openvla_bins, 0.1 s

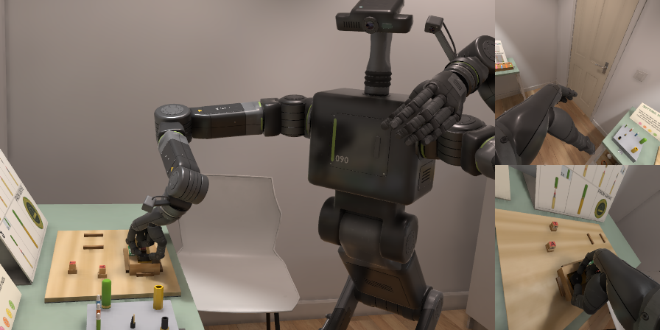R -236 219 1303, -7 98 20, -83 -17 54, 9, tips 12 30 106, 19 64 108, 6 45 63, -10 43 56, -22 42 51. L 236 -65 913, -78 61 14, 10 -10 99, 96, tips 15 12 123, 21 -106 124, 4 -106 125, -13 -107 122, -28 -104 102. Camera 1320, 7 -98 -21

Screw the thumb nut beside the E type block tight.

128 128 128 128 128 128 0 126 123 131 127 132 131 128 128 128 128 128 128 128 128 128 128 128 128 128 128 128 255 128 128 128 128 128 128 128 128 128 128 128 128 128 128 128
